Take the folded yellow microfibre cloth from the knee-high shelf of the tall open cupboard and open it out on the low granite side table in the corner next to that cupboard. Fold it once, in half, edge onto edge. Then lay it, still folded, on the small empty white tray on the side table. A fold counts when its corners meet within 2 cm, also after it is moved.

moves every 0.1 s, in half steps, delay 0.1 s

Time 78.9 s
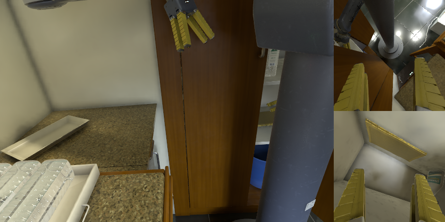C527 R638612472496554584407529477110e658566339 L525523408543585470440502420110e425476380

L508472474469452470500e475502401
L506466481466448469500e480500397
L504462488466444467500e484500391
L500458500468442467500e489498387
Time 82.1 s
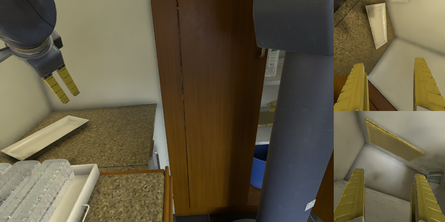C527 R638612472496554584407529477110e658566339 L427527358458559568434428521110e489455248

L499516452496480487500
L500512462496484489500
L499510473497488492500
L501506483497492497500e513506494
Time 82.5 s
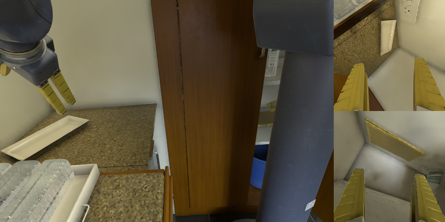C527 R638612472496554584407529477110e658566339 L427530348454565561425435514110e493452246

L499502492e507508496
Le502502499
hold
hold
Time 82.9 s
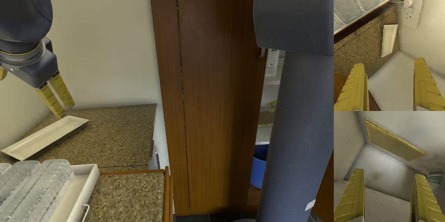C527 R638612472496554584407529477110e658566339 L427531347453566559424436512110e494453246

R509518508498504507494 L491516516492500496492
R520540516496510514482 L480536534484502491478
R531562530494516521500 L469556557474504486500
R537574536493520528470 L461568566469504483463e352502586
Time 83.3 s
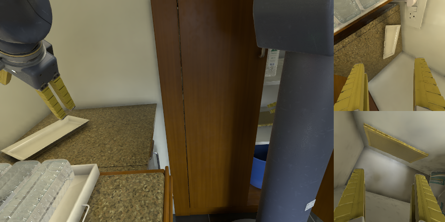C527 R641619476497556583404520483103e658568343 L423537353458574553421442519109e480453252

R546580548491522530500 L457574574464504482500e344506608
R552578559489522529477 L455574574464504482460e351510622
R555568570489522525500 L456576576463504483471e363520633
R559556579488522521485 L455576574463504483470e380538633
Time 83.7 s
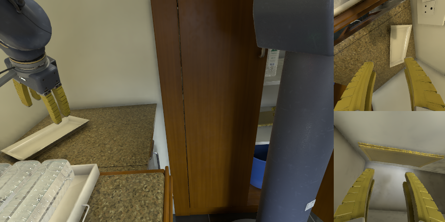C527 R652635488498560580400499498069e660574358 L414552368471589534415459534061e449456276

R555544583489520516500 L457574572464504482500e401554631
R552532584487518513491 L462568568467502484491
R542524568491516510500 L471554556473502488500
R529516549494512506500 L478540541480502492500
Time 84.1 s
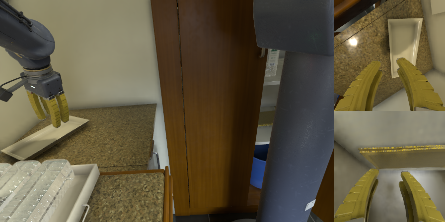C527 R662642504502566575401489511054e662579377 L406566382483598513413479544039e432467300

R516510522497506503500 L487520519490502495500
L494506506496500499500
hold
hold
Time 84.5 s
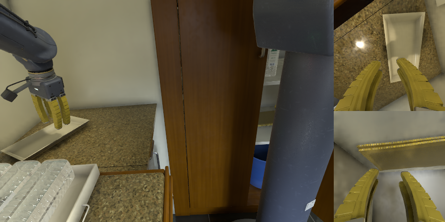C527 R664644507503567574402488514054e662579381 L404569384485599508412483545039e429470305

R510514511500498500500 L497518499
R522528522500496500500 L495538497
R531540530500494500500 L494552500500502500500
R527542525 L494556500
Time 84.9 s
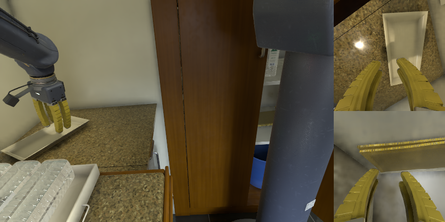C527 R667649511501567574401488512054e667579386 L403575384485598508413483545039e428472308

R518538515 L496552499
R506528506498498501490 L497544499
R500518500 L499534498
R495514497498500501490 L501524502500500500491
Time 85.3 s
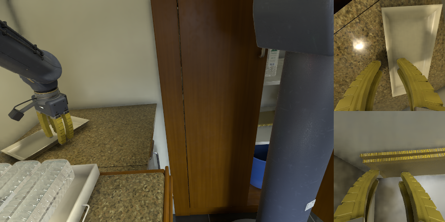C527 R670653513500567574401489511051e671578391 L403585384485598508413483546039e427475312

R489512498499500503490 L500514500
R482510498499500503490 L500504500500500500484
R484510497499500503490
R482510496501500502490 L500500500500500500489
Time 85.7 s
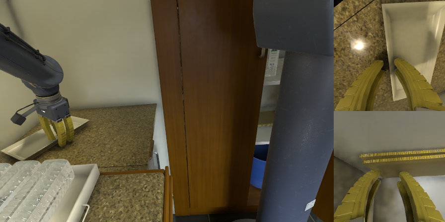C527 R668654513501567574401490511045e668579391 L403586384485599508413483546024e427476312

R484510495 L500500500
R484510497499500504490 L500500500500500500491
R484510497499500504490
R482510498499500504490 L500500500500500500490
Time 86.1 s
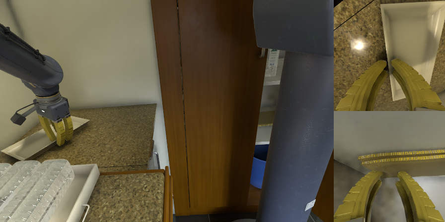C527 R666654513501567574401489511037e667579390 L403586384485599508413483546009e427476312

R482510496
R484510495499500503490
R486510496499500503490
R486510496499500503490
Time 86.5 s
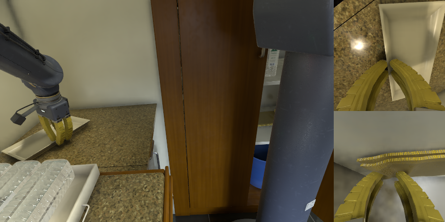C527 R664654513501567574401489510029e665579390 L403586384484598508413482546003e427476312

R490508497499500503490
R492508496501500502490
R495508497501502502490
R495508497499502503490
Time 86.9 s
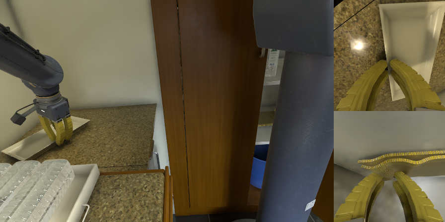C527 R664654513501567574401490511019e664580390 L403586384484598508413482546003e427476312

R494508496499500503490
R497506497499500503493
R497506497499500503493
R497506497501500502493
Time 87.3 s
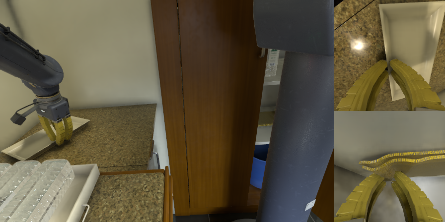C527 R663654513500567574401489511013e664580390 L403586384484598508413482546003e427476312

hold
hold
R497506497498500501500
R497506497498500501495
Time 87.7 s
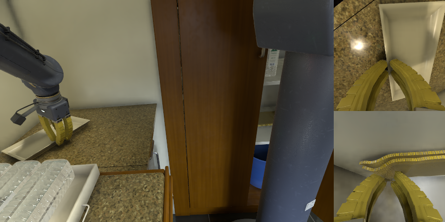C527 R663654513500567574401488510007e664579390 L403586384484598508413482546003e427476312

hold
hold
hold
R497490492 L495494504500496500500
R497476484 L490488508500490500500
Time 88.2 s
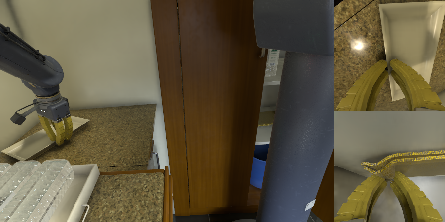C527 R663654513500567574401488511006e664579389 L403586384484598508413482546003e427476312

R495466472 L483490512499480498500
R492466465501500497500 L477498514499474498500
R490474451500500494500 L474502517499472498500
R484482440499500492500 L474500517500472500500
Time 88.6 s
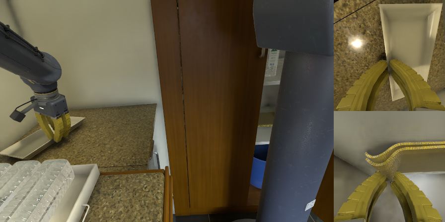C527 R662648507501567574401489511006e662579380 L399585387483598506407482533002e426477315

R482486434499500492500 L474500517500470500500
R481486432501500491500 L472500518500470500500
R484486434501500491500 L468500517500472500500
R483486436499500492500 L470502517499476498500
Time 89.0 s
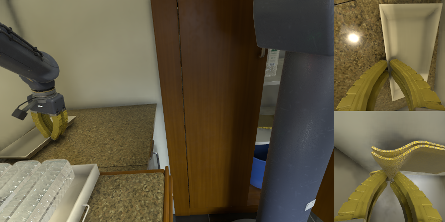C527 R658645493505567574401495511006e655577366 L393584390482598502402482513002e425480320

R485488444500500494500 L476508510499484498500
R486490454501500496500 L485512505500490500510
R494494475501500496500 L494510500500496500506
L498506501
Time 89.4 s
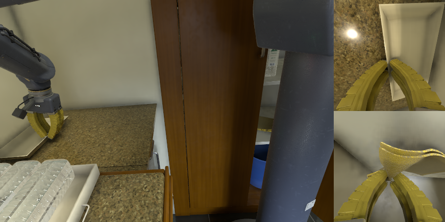C527 R656642482508567574401499511006e650575356 L389586392482598500402482502002e424482323

R500498500
R500500500
hold
L500498500500500500510
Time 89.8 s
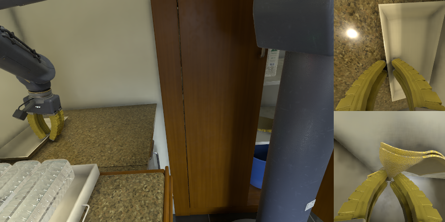C527 R656642482508567574401500511006e650575356 L389586392483598500402483502013e424482323

hold
L500500500
hold
hold
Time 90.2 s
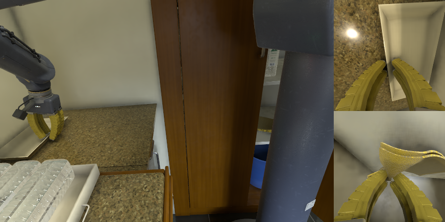C527 R656642482508567574401500511006e650575356 L389586392483598500402483502024e424482323

hold
L500500500500500500510
hold
hold
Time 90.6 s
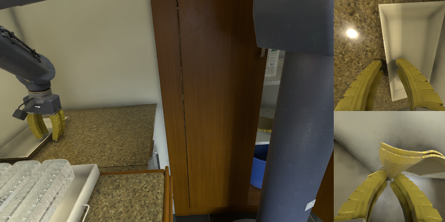C527 R656642482508567574401500511006e650575356 L389586392483598500402483502036e424482323

hold
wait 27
R489494479494494500500 L506476500500500500503
R476490455487486498500 L515452499502502499505
R465484427480480496500 L535440503505510496500
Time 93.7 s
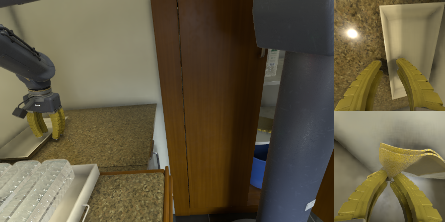C527 R653641478505570571400501507006e652573353 L390582392483598501402483502036e424480321

R458480415478474497500 L558448510508520493500
R453478404473472496500 L576466512511528490500
R451478400472470497500 L583482514513532487500
R447476400472470497500 L585494515514534485500
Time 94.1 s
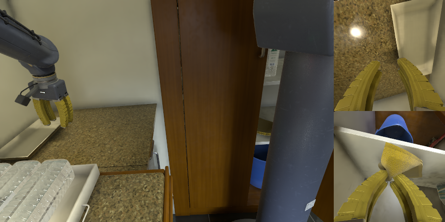C527 R644636459496581558401504488006e660567342 L404574394489599510403488519042e426475314

R447476400473470496500 L586494517514534485500
R444476403476468498500 L587494515514536487500
R442476410477466499500 L585494515514536487500
R437474420481464500500 L585492515514536487500
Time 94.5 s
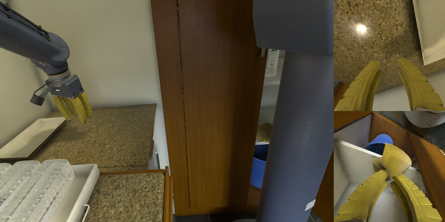C527 R633631439487590541406502466006e666561334 L422573398502598521409493542042e427473310

R431472433488462502500 L585492515516534484503
R430474448496462506500 L585494515516534484500
R430474462498464507500 L587494513514534485500
R434476474503466508500 L587494515514536487500
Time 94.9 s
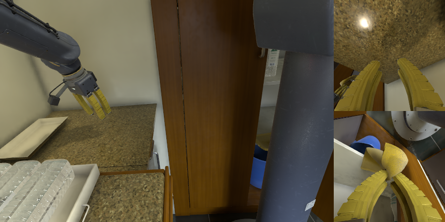C527 R620626427476592532418498443006e671558332 L439571401518594529422496562044e428473309

R434476480505468509500 L585494515514536487500
R437478481506468511500 L587492515514536487500
R435476482506468511500 L585492515514534487500
R437476481506468511500 L585492515514534487500
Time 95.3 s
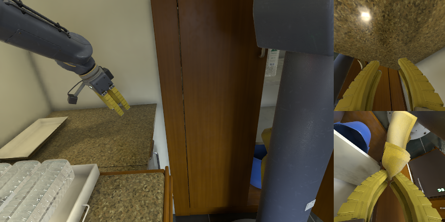C527 R606621423464589529433496426006e676558335 L457570404533589532439494579046e427474311

R437476481506468511500 L585492514514536485500
R437476483505468509500 L587494513514536485500
R435476482505468509500 L587494513514534487500
R435476482506470511500 L587492513514534487500e491522537
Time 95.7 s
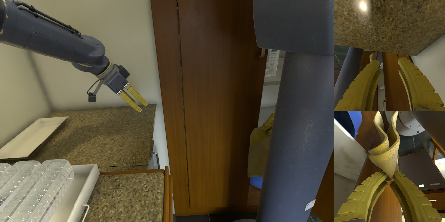C527 R593616419452585523451496413006e679561341 L475568407549582530460490591046e425479316

R437476481506470511500 L585492515514536487503e489522544
R437476481505468509500 L584490516514536487500
R437476481505468509500e495522540 L587494513514534487500
R437478481508468510500e491522541 L586494511514534487500
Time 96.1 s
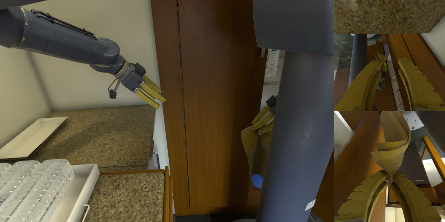C527 R580611415443581515471497404006e678565349 L492567411563574524483483597046e424484326

R439478481505470509500 L589496512514534485506
R451480485504474507500 L593506513512534485500
R463484489503480508490 L599520513508534485511
R479492494 L600540508502528487500
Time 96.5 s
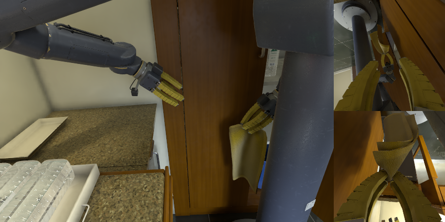C527 R569607412437577507489500401006e676569356 L511568413575565513504476597058e423495340

R493498498501496502500 L595558506496518489506
L585576501490510491500e524574578
L575586498485504492506
L564594497482498496500
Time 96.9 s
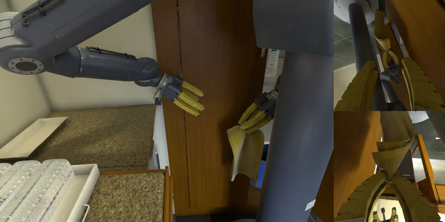C527 R569607411436577506491500400003e676570357 L530582414580560502512481597072e428511357

L559598495480496496505
L558596495480494496500
L553590495480494498500e542566543
L542572494485496499503
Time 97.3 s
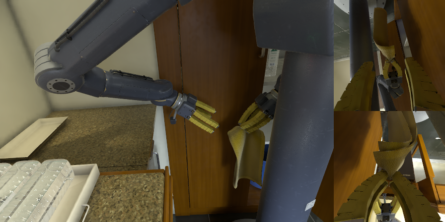C527 R569607411436577506490500400003e676570357 L542602413582557496509495599077e437526366

L529552499489498499500
L515528499
hold
L498500501501498502500
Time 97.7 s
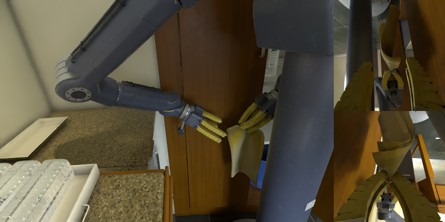C527 R569607411436577506490500400003e676570357 L546609413583556493508500600081e441532369

hold
hold
hold
hold
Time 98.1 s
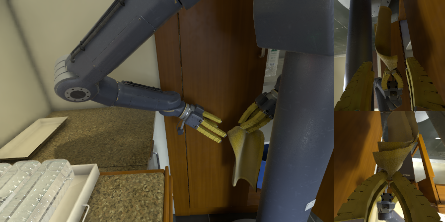C527 R569607411436577506490500400003e676570357 L546609413582557494507500600081e440531369

hold
hold
hold
hold
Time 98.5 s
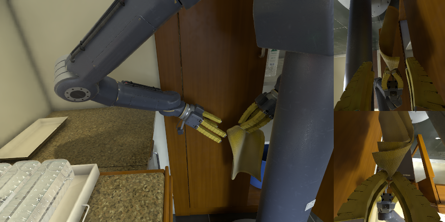C527 R569607411436577506490500400003e676570357 L546609413582557494507500600081e440531369

hold
hold
hold
hold
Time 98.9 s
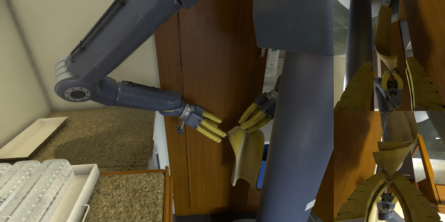C527 R569607411436577506490500400003e676570357 L546609413582557494507500600081e440531369

hold
hold
hold
hold
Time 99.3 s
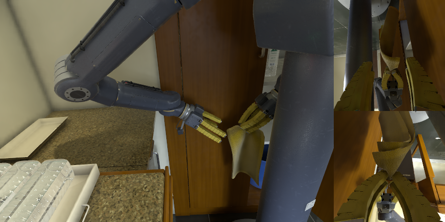C527 R569607411436577506490500400003e676570357 L546609413582557494507500600081e440531369

hold
hold
hold
hold
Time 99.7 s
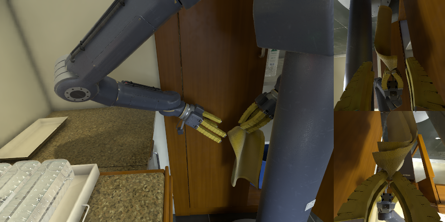C527 R569607411436577506490500400003e676570357 L546609413582557494507500600081e440531369

hold
hold
hold
hold
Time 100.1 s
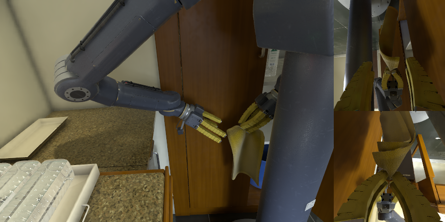C527 R569607411436577506490500400003e676570357 L546609413582557494507500600081e440531369

hold
hold
hold
hold
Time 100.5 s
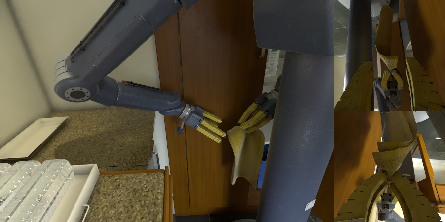C527 R569607411436577506490500400003e676570357 L546609413582557494507500600081e440531369

hold
hold
hold
L521508499500500500511
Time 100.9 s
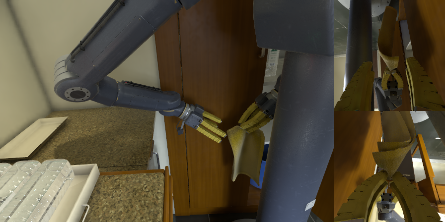C527 R569607411436577506490500400003e676570357 L546609413582557494507500600081e440531369

L540518499500500500522
L554524497
L556524496500500500522
L559526495
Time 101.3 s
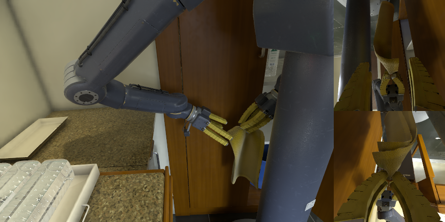C527 R569607411436577506490500400003e676570357 L555613413582556494507500600104e445537373

L559526495e534530531
L558526495
L556526496
L551524495
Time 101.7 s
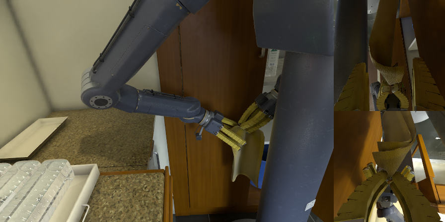C527 R569607411436577506490500400003e676570357 L567619412582556494508500600105e453543379

L543520496
L525510498
L510504499
hold
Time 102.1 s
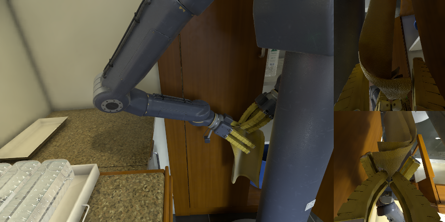C527 R569607411436577506490500400003e676570357 L573621411582556494507500600105e457547381

L500500500500500500479
hold
hold
hold
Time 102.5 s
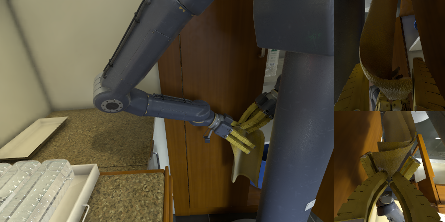C527 R569607411436577506490500400003e676570357 L573621411582556494507500600099e457547381

hold
hold
L500500500500500500478
hold
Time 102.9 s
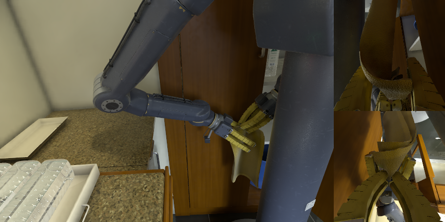C527 R569607411436577506490500400003e676570357 L573621411582556494507500600078e457547381

hold
hold
L499500498500500500490
L499500498500500500490
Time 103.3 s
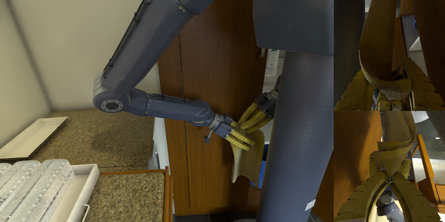C527 R569607411436577506490500400003e676570357 L573621411582556494507500600057e457547381

L499500498500500500490
L500500500500500500490
L500500500500500500493
hold
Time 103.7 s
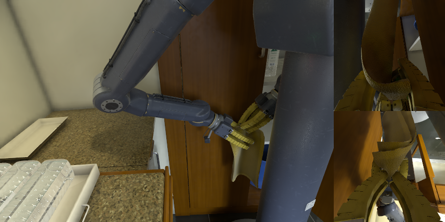C527 R569607411436577506490500400003e676570357 L573621411582556494507500600042e457547381

L500500500500500500490
L500500500500500500490
L500500500500500500490
L500500500500500500490
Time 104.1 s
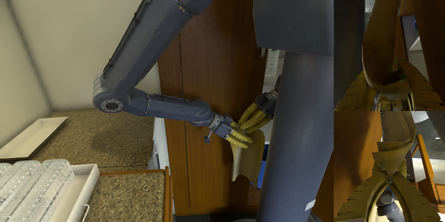C527 R569607411436577506490500400003e676570357 L573621411582556494507500600033e457547381

L500500500500500500490
L500500500500500500490
L500500500500500500490
L500500500500500500496
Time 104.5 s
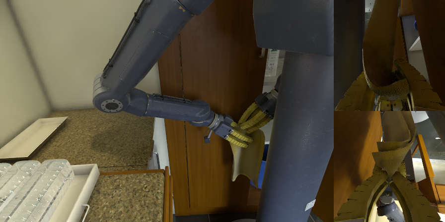C527 R569607411436577506490500400003e676570357 L573621411582556494507500600024e457547381

hold
hold
hold
hold
